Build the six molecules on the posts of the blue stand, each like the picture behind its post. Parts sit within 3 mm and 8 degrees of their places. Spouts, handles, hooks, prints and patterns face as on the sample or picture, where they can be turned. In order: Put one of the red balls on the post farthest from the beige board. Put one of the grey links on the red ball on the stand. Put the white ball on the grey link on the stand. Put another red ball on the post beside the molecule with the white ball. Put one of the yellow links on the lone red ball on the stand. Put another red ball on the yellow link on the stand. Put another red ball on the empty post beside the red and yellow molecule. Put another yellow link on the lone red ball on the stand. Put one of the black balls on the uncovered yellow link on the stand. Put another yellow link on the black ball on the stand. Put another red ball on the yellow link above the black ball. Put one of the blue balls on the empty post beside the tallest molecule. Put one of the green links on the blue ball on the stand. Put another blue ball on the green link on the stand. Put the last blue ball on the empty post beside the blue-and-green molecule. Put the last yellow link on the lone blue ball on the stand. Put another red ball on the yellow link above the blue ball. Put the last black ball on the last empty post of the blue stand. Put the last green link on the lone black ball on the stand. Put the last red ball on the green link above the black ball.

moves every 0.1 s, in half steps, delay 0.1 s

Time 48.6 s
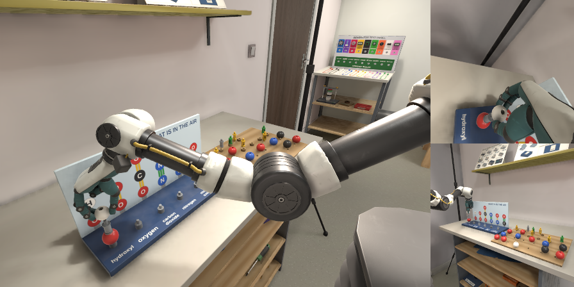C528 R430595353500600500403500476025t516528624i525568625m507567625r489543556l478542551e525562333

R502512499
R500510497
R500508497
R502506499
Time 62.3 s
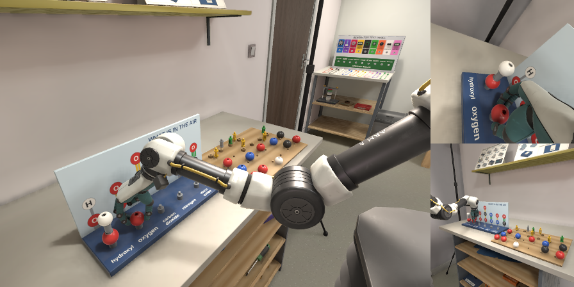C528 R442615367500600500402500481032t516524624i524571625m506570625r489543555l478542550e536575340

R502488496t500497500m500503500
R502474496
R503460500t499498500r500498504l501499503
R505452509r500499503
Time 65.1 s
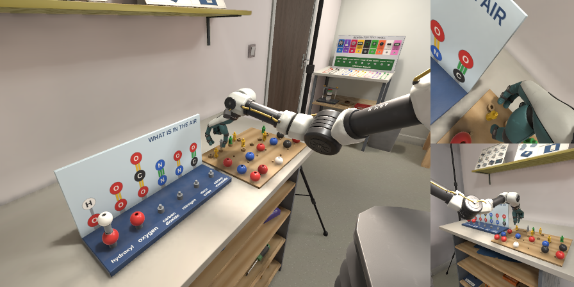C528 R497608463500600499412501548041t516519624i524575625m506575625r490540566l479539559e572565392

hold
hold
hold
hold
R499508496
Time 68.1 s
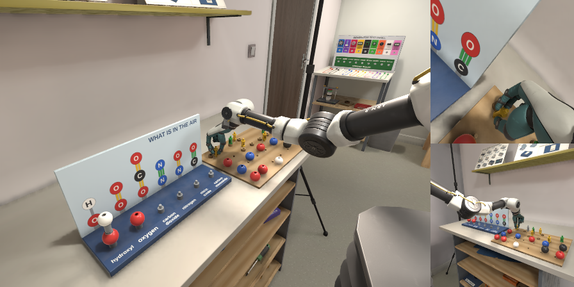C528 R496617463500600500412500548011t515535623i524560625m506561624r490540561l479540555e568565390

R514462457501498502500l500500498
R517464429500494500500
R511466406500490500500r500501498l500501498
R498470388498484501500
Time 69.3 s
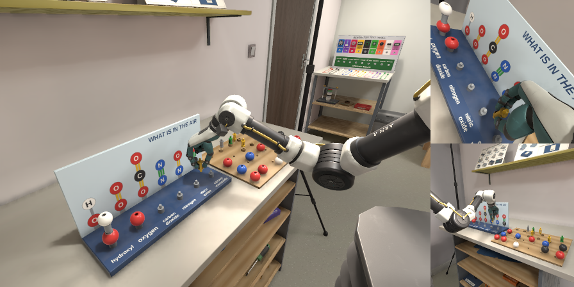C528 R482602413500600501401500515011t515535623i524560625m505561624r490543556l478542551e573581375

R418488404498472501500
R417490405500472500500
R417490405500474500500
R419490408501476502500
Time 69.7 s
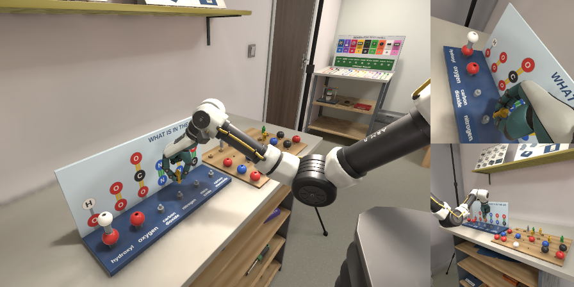C528 R466601394500600500400500496011t515535623i524560625m505561624r490543556l478542551e555581362

R421494407501480502500
R425496409500482500500
R434498420500488500500
R444498432501492502500
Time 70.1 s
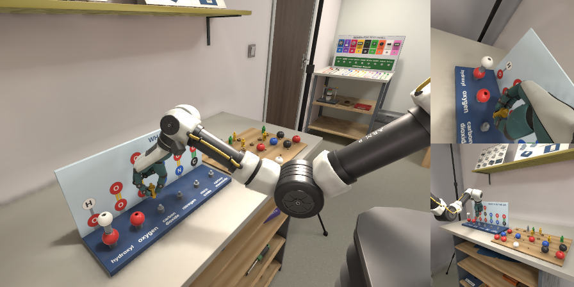C528 R450600377500600500401500483011t515535623i524560625m505561624r490543556l478542551e541576349

R460502448
R472502463
R484502477
hold
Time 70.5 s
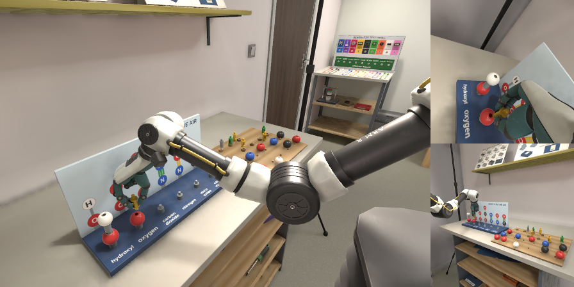C528 R442601368500600500402500480011t515535623i524560625m505561624r490543556l478542551e535572341

hold
hold
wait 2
R503504497
R505512496
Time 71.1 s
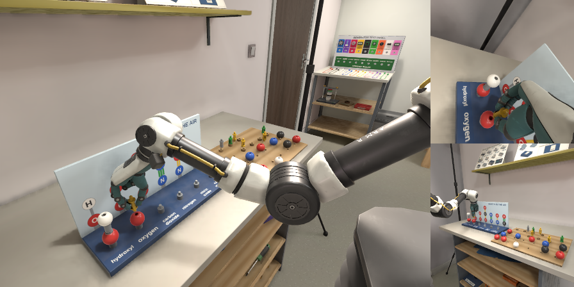C528 R442602367500600500402500481011t515535623i524560625m505561624r490543556l478542551e534572340

R505516496
R502512496
R500510497
R502508496
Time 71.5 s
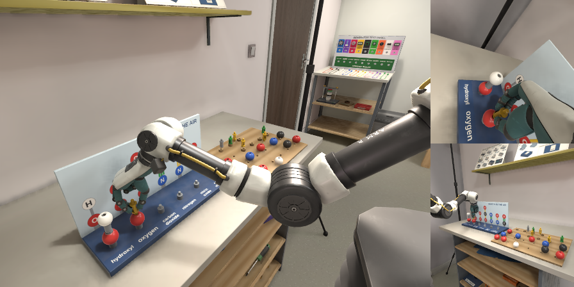C528 R442605367500600500402500481011t515535623i524560625m505561624r490543556l478542551e535573340

R503508497
hold
hold
hold
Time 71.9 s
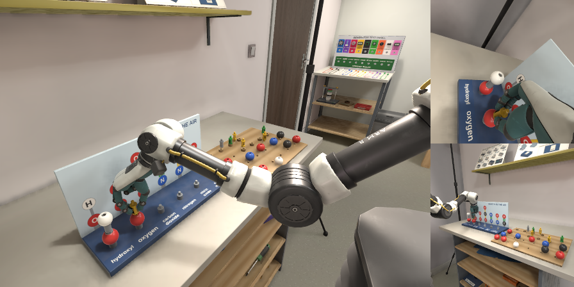C528 R442605367499600500402499481011t515535623i524560625m505561624r490543556l478542551e535573340

R502508499t501516495m500491496
R503512497
R503516497
R503518497
R503518497
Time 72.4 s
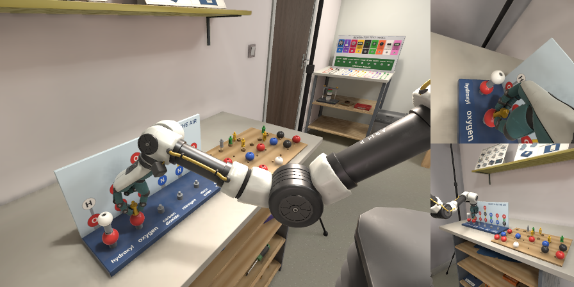C528 R442606367499600500402499481011t515534623i524559625m506560624r490543556l478542551e535573340

hold
R503506497
R502500499
R502498499
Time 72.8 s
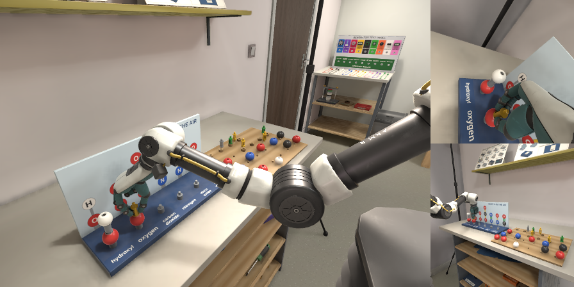C528 R442607367499600501402499481011t515534623i523559625m506560624r490543556l478542551e535574340

hold
hold
Rt501513496i499494498m500494498
R503498497t500504498i500498499m500498499
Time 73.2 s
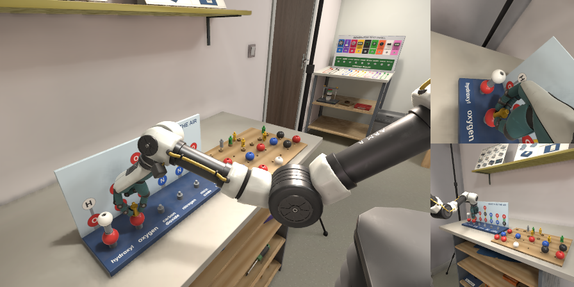C528 R442607367500600500402500481011t515534624i523559625m506560624r490543556l478542551e535573340

R502496499t500499500i500501500m500501500
R502494499t500497500i500503500m500503500
R502482499t500495500i500505500m500505500
R503470497t500483500i501517500m500517500r500498504l501498502
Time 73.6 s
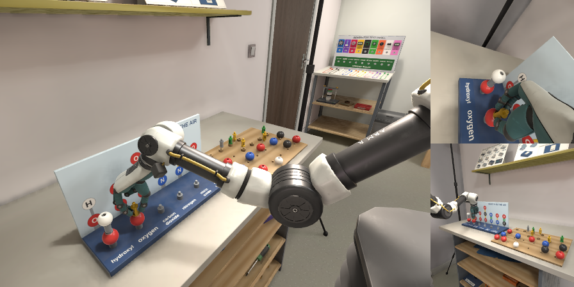C528 R442607367500600500402500481015t515532624i524561625m506562624r490543556l478542551e535573340

R502454499500500500500t500485501i500516501m500515501l500499503
R504448502r500498507l501498506
R515450519500502500500r500500504
R531460537500504500500r500500502l500500503
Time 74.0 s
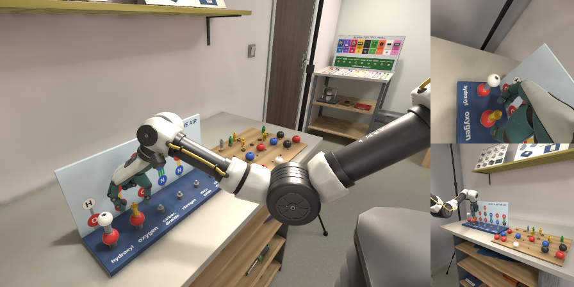C528 R442600368500600500402500481046t515517624i524577625m506577625r490541560l478540554e534572341

R549472563500510500500r500500502l500500502
R562482578500514500500l500500502
R571496586499520498500r500500502
R572502588500522500500r500500502
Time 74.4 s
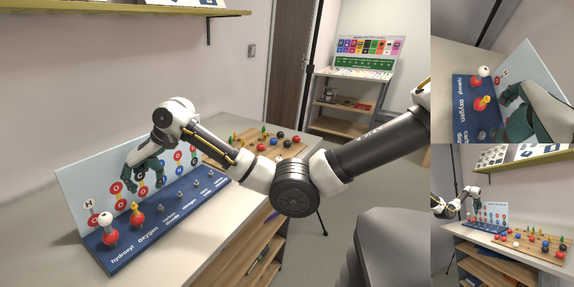C528 R451595379500600500401500486048t515516625i524578626m506578625r490541564l478540558e539575348

R574508590500526500500
R574512587500528500500r500499501
R577514587500530500500
R576516585500530500500
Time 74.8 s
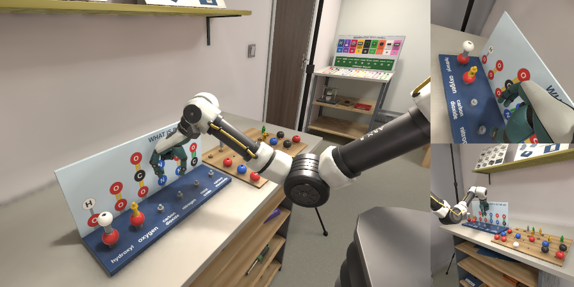C528 R465596396500600500400500503048t515516625i524578626m506578625r490541566l478539559e551579361

R577516587500532500500
R577518587500532500500
R577518587500530500500
R576516585502528499500
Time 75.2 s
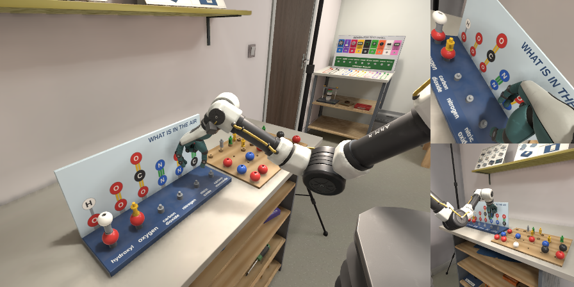C528 R479600413499600500403500524048t515516625i524578626m506578625r490540566l478539559e568581372

R576516585502526499500
R574516584500522500500
R573516582500520500500
R566512577500516500500
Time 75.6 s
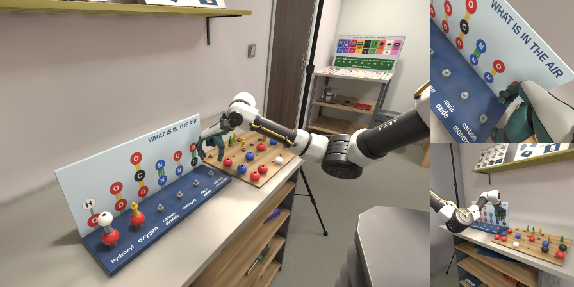C528 R494604431500600500408500540048t515516625i524578626m506578625r490540566l478539559e583577384

R557510567502510499500
R546508553502506499500
R533506537
R521504522
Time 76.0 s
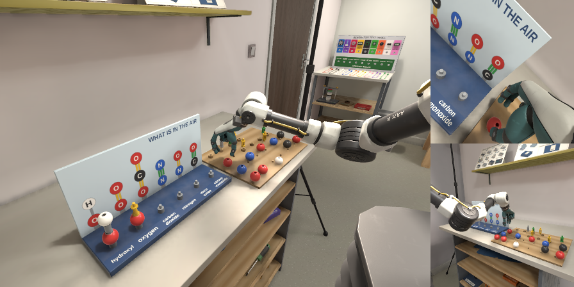C528 R505607444500600500412500548048t515516625i524578626m506578625r490540566l478539559e594570391

R510502510
hold
R502496499
hold
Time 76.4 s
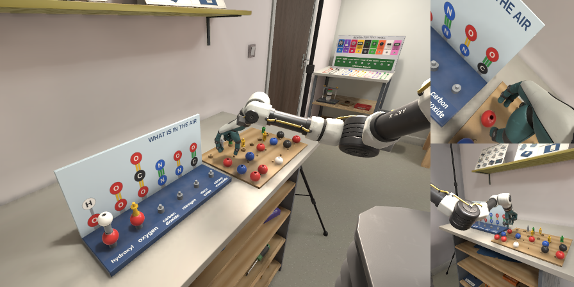C528 R508608448500600500412500548048t515516625i524578626m506578625r490540566l478539559e596568393

hold
hold
hold
R497498497
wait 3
R502510499
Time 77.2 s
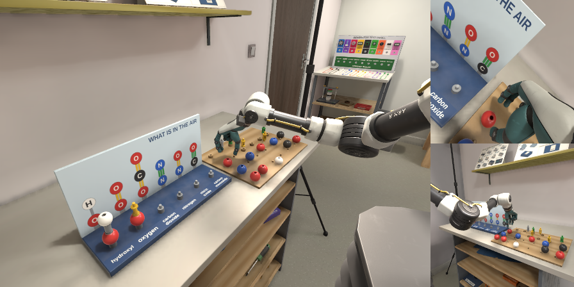C528 R508608448500600500412500548048t515516625i524578626m506578625r490540566l478539559e596569392

R502524499
R502538499
R500542497
R500540497
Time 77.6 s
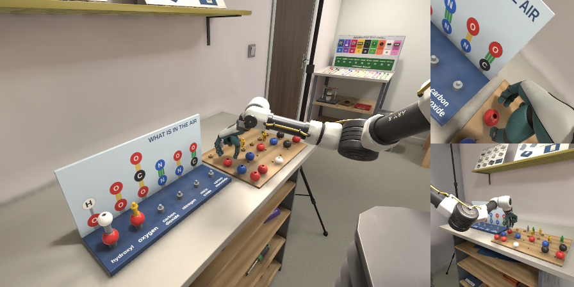C528 R508613448500600500412500548048t515516625i524578626m506578625r490540566l478539559e595570391

R500532497
R500522497
R500512497501500502500
hold
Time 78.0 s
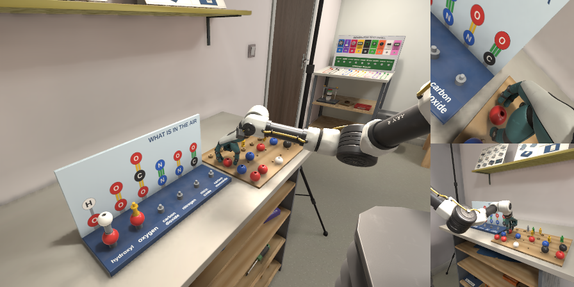C528 R508620448500600500412500548048t515516625i524578626m506578625r490540566l478539559e593573388

hold
hold
Rt500506500i500494500m501494500
Rt500512500i500488500m501488500
Rt500512500i500488500m500488500
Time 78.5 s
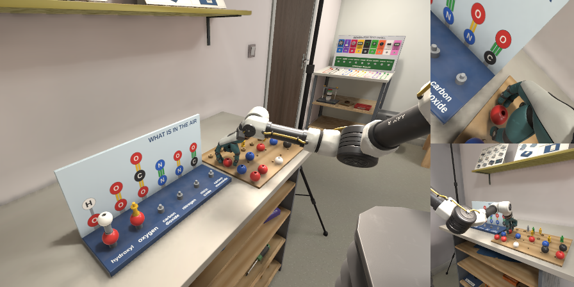C528 R508621448500600500412500548042t515518625i524575626m506575625r490540566l478539559e594574388

Rt501508499i499496499m500497499
Rt502518495i499493498m499494497r500500498l501500498
Rt503530490i498488496m499489495r500500497
Rt503530490i498486496m499486495l501500497
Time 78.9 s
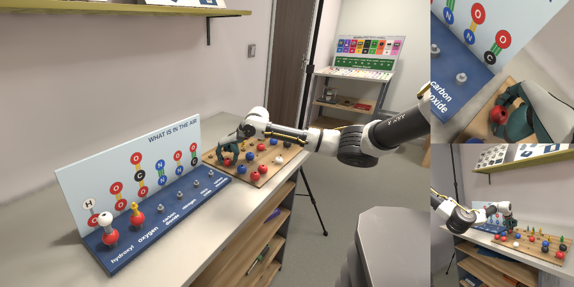C528 R508621448500600500412500548032t515523625i524570626m506571625r490540565l479539559e594573388

R500484497t503530489i498483495m500484494r500500497
R499472496m500483494r500500497l500500498
R493460488m500484494l500500498
R482460476500498500500r500500497l500500498
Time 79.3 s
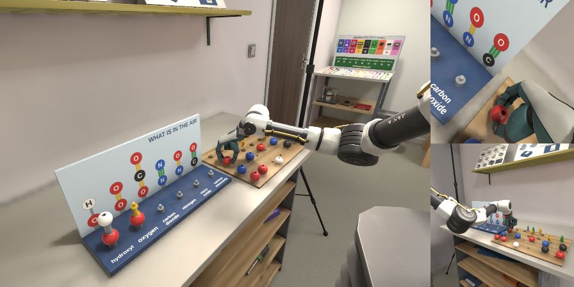C528 R508618448500600500412500548030t515525624i524570625m506570625r491540561l479540555e594573389

R464458457500494500500
R448460437500490500500r500501497l500501498
R433460418500484500500
R426462410500480500500
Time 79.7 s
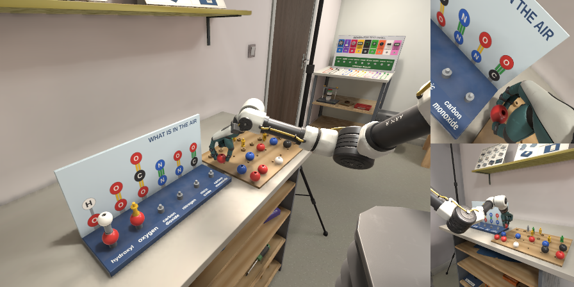C528 R502611441500600500411500545030t515525624i524570625m506570625r491540559l479540553e591574387

R424464405500476500500r499501499l500501498
R424468405499472498500
R423470403500470500500
R424470405500468500500r500501499
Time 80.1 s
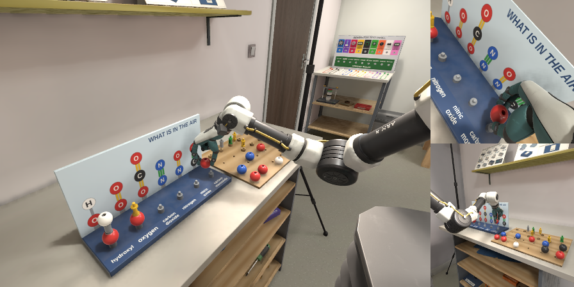C528 R485605421500600500404500528030t515525624i524570625m506570625r490541557l478541551e577580378

R424472402498468501500
R426474403500468500500
R424474402500468500500
R424474402500468500500
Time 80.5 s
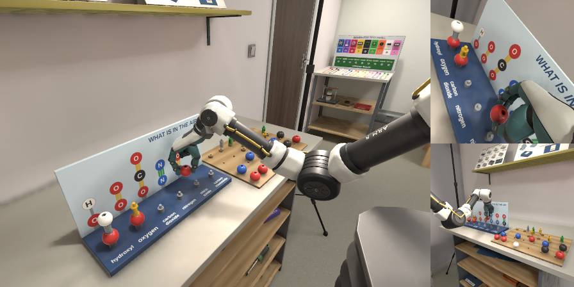C528 R470600403500600500400500507030t515525624i524570625m506570625r490542556l478541551e560581367

R423474400498470501500
R426476403500474500500
R427478408500478500500
R430480412500482500500
